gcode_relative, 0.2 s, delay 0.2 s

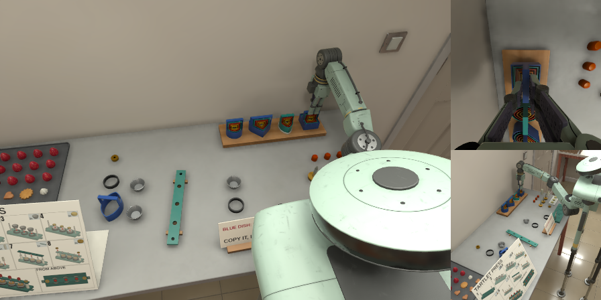R 826 -253 112, 0 1 -100, -100 0 0, 12. Base. Camera -61 290 969, 64 -12 -76, -17 -99 1

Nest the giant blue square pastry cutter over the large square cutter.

G91 G1 X0.0 Y0.0 Z0.0 A0.0 B0.0 C0.0 S21.7
